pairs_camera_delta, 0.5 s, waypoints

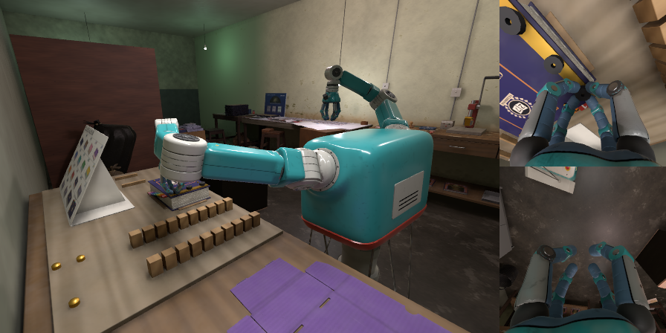R 406 -245 1210, 2 95 30, -15 -30 94, 28, tips 0 -21 123, 21 0 123, 0 21 124, -21 0 123. L -263 82 842, 2 95 31, 73 20 -65, 16, tips 0 15 122, 14 0 122, 0 -14 122, -15 0 123. Base. Camera 410, -1 -95 -30

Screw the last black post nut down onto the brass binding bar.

R: position x=+0 y=+0 z=+0 grip=+1 thumb thumb_x=+0 thumb_y=+0 thumb_z=+0 index index_x=+0 index_y=+0 index_z=+0 middle middle_x=+0 middle_y=-1 middle_z=+0 ring ring_x=+0 ring_y=+0 ring_z=+0 | L: position x=+0 y=-3 z=-1 rotation rx=-0.4 ry=-14.1 rz=-4.5 grip=+7 thumb thumb_x=+0 thumb_y=+3 thumb_z=+0 index index_x=+4 index_y=+0 index_z=+0 middle middle_x=+0 middle_y=-4 middle_z=+0 ring ring_x=-3 ring_y=+0 ring_z=+0 | base forward=+0 left=+0 turn_left=+0.0
